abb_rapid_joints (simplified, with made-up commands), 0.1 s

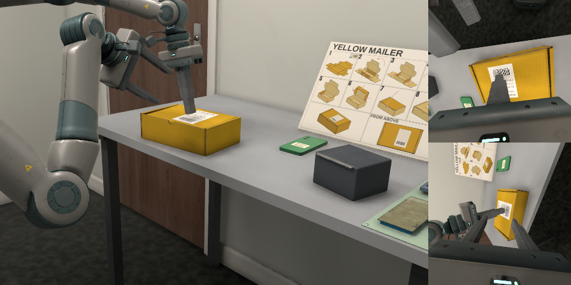R joints 35 18 -22 133 -156 97 -68, 649 -118 184, 78 33 -53, -50 -17 -85, 70. L joints 100 1 -113 57 -66 64 67, 758 -71 100, 10 -20 -97, -27 94 -22, 0. Torso joints 648. Base. Camera 200 -1145 403, 48 82 -31, 86 -50 2
T_ROB_R: MoveAbsJ [35.3,17.7,-21.8,132.8,-155.5,96.6,-68.0], v10, fine, tool0;
T_ROB_R: g_MoveTo 69.5;
T_ROB_L: MoveAbsJ [99.7,1.3,-113.4,57.0,-66.1,63.5,66.6], v10, fine, tool0;
T_ROB_L: g_MoveTo 0.0;
Set_torso [648.0];
Set_base [0.0,0.0,0.0];

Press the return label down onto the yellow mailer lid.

T_ROB_R: MoveAbsJ [35.2,17.7,-21.8,132.7,-155.6,96.6,-68.0], v10, fine, tool0;
T_ROB_L: MoveAbsJ [98.8,1.7,-113.6,58.7,-66.1,62.6,67.8], v150, fine, tool0;
T_ROB_L: g_MoveTo 0.3;
Set_base [0.0,-0.1,0.0];
